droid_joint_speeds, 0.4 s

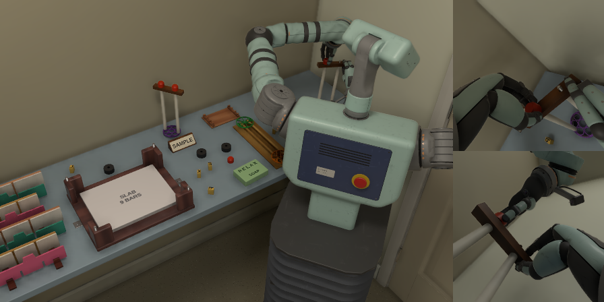R joints 53 2 -48 61 -99 -53 153, 616 121 198, 90 45 0, 0 0 100, 2, tips 13 28 104, 13 47 106, 5 38 53. L joints 95 54 -74 95 100 -116 133, 582 182 219, 0 1 -100, -83 -56 0, 14, tips 14 -26 104, 20 -52 105, 5 -54 105. Torso joints 252. Base. Camera -1104 -79 1221, 70 28 -66, 37 -93 0

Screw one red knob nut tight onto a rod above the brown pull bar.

[0.00, 0.00, 0.00, 0.00, 0.00, 0.00, 0.00, 1.00, 0.000, 0.000, 0.000, 0.000, 0.000, 0.000, 0.000, 0.000, 0.000, -0.43, 0.27, 0.49, 0.20, -0.40, 0.90, -1.76, 1.00, 0.000, -0.011, -0.006, -0.001, 0.011, -0.003, -0.001, 0.012, -0.005, 0.000, 0.000, 0.000, 0.000]
